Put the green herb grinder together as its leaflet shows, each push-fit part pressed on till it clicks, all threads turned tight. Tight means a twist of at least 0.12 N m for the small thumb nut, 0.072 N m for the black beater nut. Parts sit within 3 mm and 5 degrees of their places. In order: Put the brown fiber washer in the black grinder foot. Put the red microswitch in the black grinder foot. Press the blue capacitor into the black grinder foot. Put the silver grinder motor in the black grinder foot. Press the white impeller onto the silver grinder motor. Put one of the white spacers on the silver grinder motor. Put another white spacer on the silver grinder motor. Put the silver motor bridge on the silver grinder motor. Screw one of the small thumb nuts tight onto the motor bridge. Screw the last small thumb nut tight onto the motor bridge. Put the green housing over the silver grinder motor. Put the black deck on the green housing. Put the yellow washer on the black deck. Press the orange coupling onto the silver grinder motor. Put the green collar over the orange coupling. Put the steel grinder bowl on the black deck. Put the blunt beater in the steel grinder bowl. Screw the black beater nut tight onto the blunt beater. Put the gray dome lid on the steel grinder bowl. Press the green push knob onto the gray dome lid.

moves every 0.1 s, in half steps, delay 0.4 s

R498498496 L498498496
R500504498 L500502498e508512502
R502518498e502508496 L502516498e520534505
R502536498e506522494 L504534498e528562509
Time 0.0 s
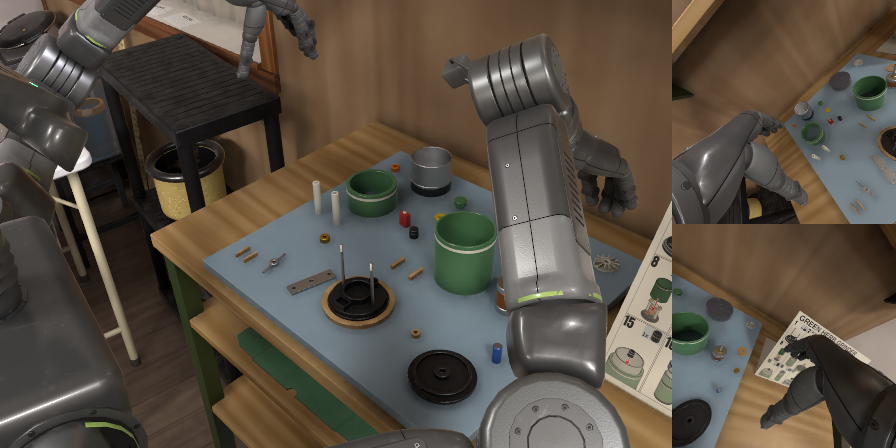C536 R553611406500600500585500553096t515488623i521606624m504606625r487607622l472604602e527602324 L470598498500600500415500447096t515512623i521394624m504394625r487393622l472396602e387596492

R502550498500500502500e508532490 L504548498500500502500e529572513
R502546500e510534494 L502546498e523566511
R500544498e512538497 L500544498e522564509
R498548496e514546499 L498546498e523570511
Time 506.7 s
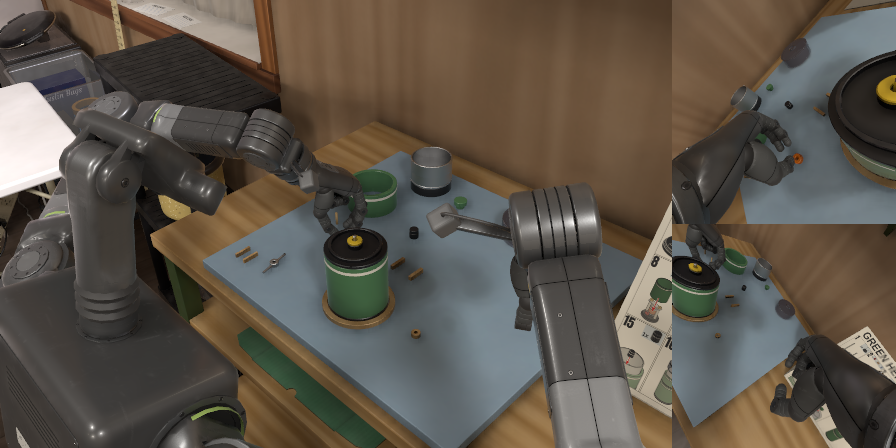C536 R544637398499600500534501594016t517525606i517569608m506544574r490540566l479539559e535627307 L490668482500600500411500454013t516464622i523436624m506437623r490460565l479461558e398629509

L498504500
L498502500
hold
hold
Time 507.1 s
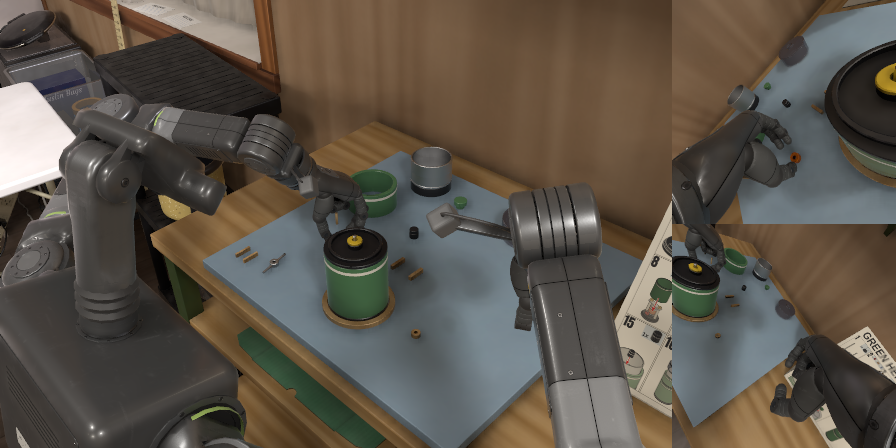C536 R544637398499600500534501594016t517525606i517569608m506544574r490540566l479539559e535627307 L490670482500600500411500455028t515474625i524432625m506432625r490460566l478461560e398630509

hold
hold
hold
hold
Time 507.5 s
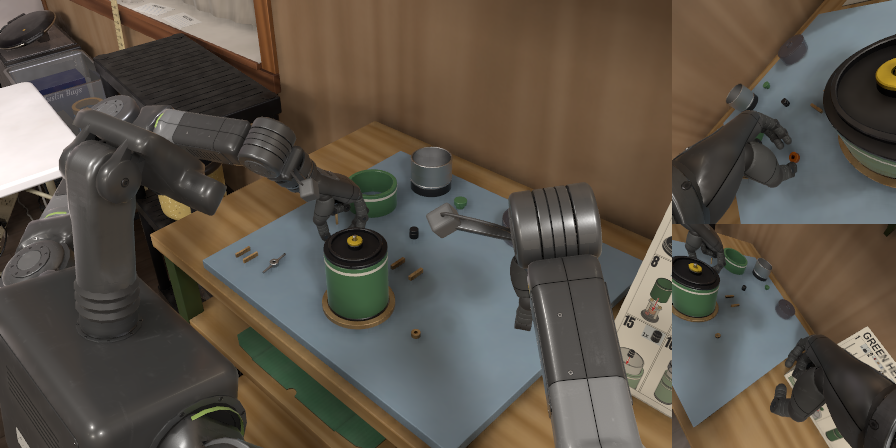C536 R544637398499600500534501594016t517525606i517569608m506544574r490540566l479539559e535627307 L490671482500600500411500455028t515475625i524432625m506432625r490460566l478461560e398630509

hold
L496500500
L496504500
L496508500
L496510500
L496510500
L498510500
L498510500
L498510498
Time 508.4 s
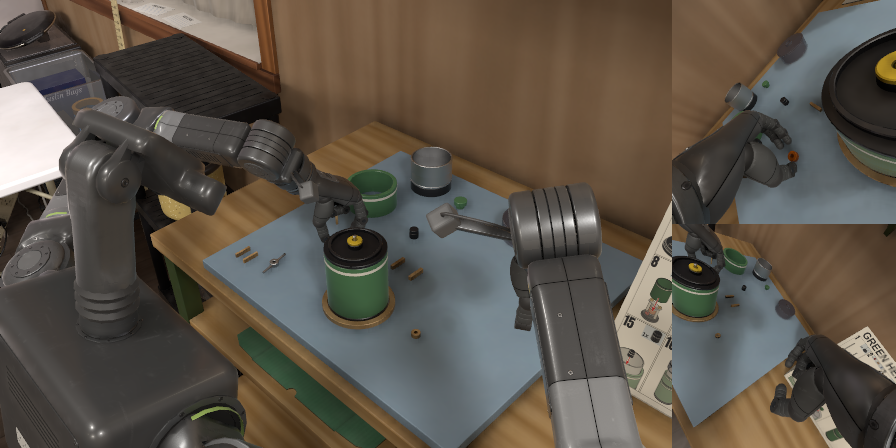C536 R544637398499600500534501594016t517525606i517569608m506544574r490540566l479539559e535627307 L489672482500600500411500455028t515475625i524432625m506432625r490460566l478461560e398631509

L498506498
L498504500
L498502500
L498502500
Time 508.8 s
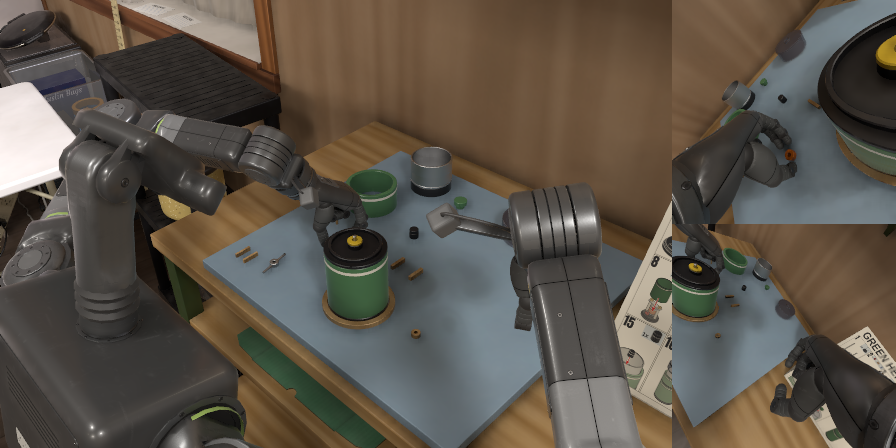C536 R544637398499600500534501594016t517525606i517569608m506544574r490540566l479539559e535627307 L489675482500600500411500455028t515475625i524432625m506432625r490460566l478461560e398632510

L498502500
L498504500
L498498500
hold
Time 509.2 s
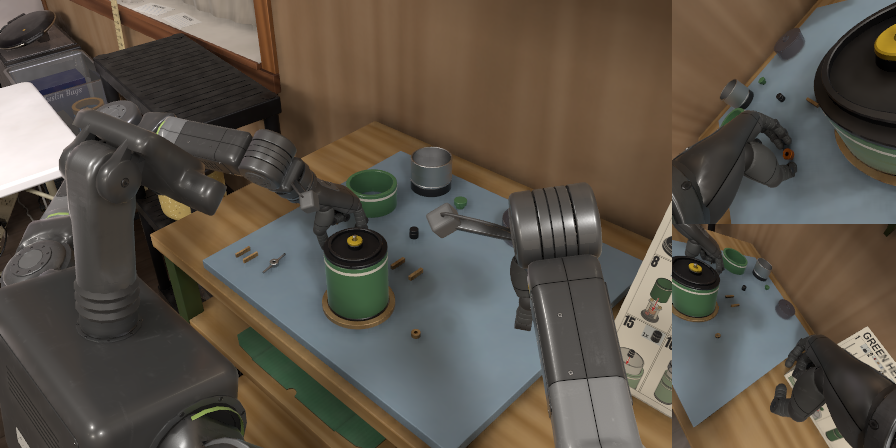C536 R544637398499600500534501594016t517525606i517569608m506544574r490540566l479539559e535627307 L489676482500600500411500455028t515474625i524432625m506432625r490460566l478461560e398633510

hold
hold
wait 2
Lt500497500i500502500m500501501
Lt500494500i500505500m500504501
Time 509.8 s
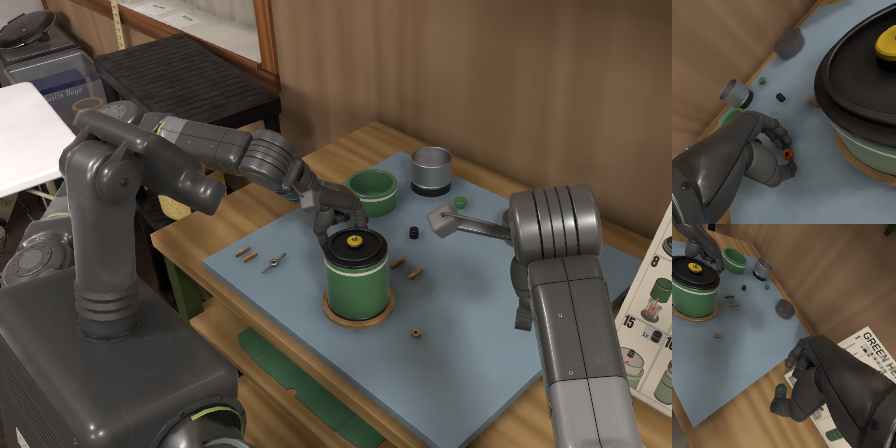C536 R544637398499600500534501594016t517525606i517569608m506544574r490540566l479539559e535627307 L489676482500600500411500455028t515475625i524432625m506432625r490460566l478461560e398633510

Lt500493500m500505500
Lt500494500i500505500m500506500
Lt500494500i500505500m500506500
Lt500494499i500505500m500505500
Lt500492499i500505500m500506500
Lt500498499i500505500m500501499
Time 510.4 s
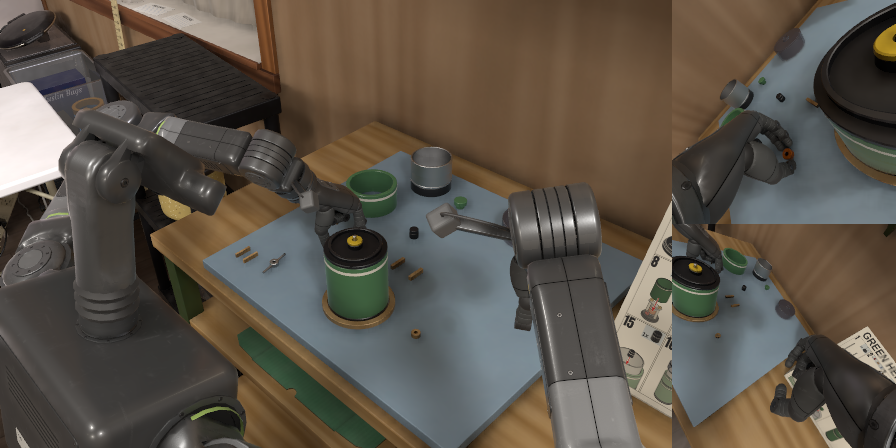C536 R544637398499600500534501594016t517525606i517569608m506544574r490540566l479539559e535627307 L489676482500600500411500455019t515470625i524436625m506436625r490460566l478461560e398633510

Lt500495499i499501500m500502499
Lt501490497i499503499m500505498r500500499l501500499
Lt502484495i498505497m499507497r500500497l501500497
Lt502483494i499507497m499508496
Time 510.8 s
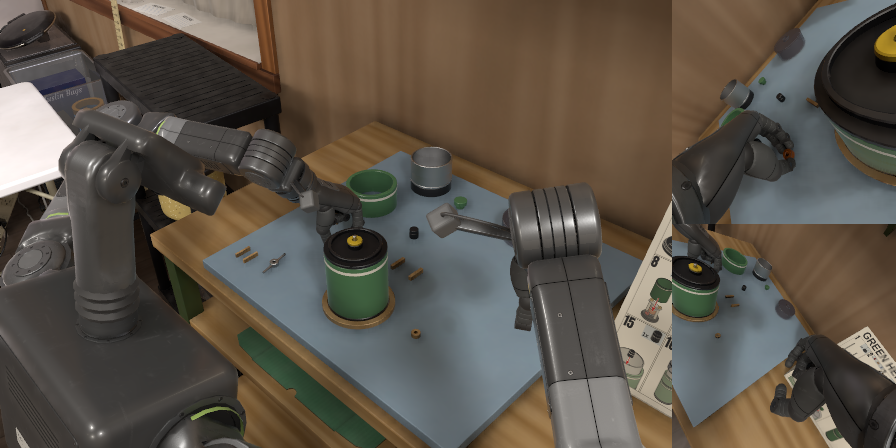C536 R544637398499600500534501594016t517525606i517569608m506544574r490540566l479539559e535627307 L489676482500600500411500455011t515467625i524442626m506441626r490460566l478461560e398633510

Lm499508496r500500497l501500497
Lm500508497r500500497
Li498508498r500500497l500500498
hold
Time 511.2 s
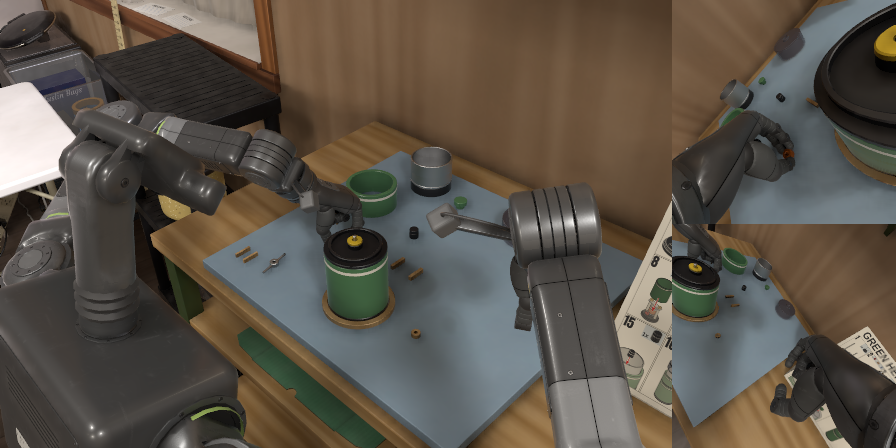C536 R544637398499600500534501594016t517525606i517569608m506544574r490540566l479539559e535627307 L489676482500600500411500455009t515466624i524442625m506441625r490460563l479461557e398633510

Lt501485495i498508497r500500497l500500498
hold
Lr500499498l500499498
hold
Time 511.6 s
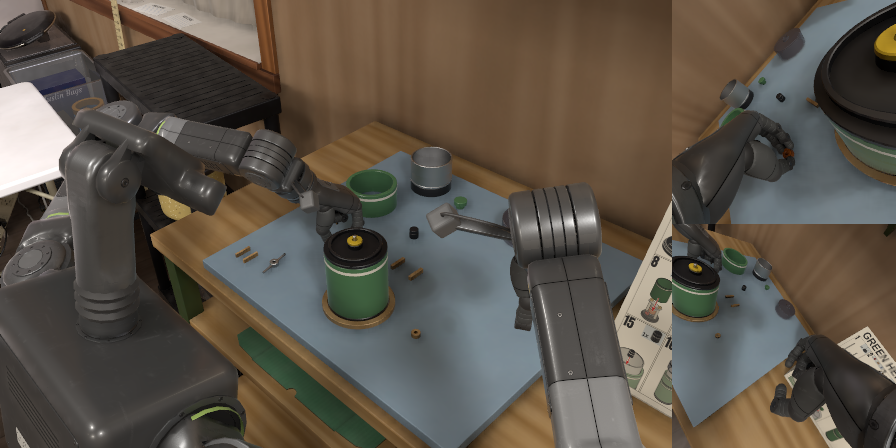C536 R544637398499600500534501594016t517525606i517569608m506544574r490540566l479539559e535627307 L489676482500600500411500455009t515465624i524442626m506441626r490460560l479461555e398633510

L498494500
L498490500r499499499l500499499
L498484500
L498482500
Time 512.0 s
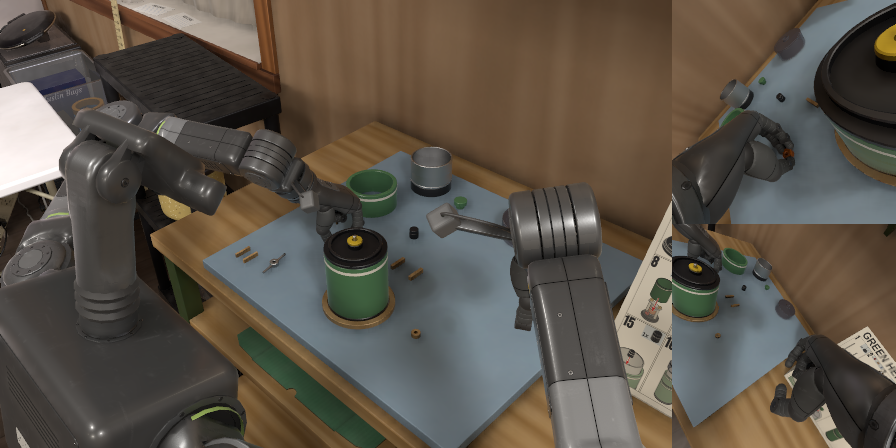C536 R544637398499600500534501594016t517525606i517569608m506544574r490540566l479539559e535627307 L489676482500600500411500455009t515465624i524442625m506441626r491459558l479460553e398633510

L498476500r500499499l500499499
L496470498
L498448494500504500500
L501422486500508500500
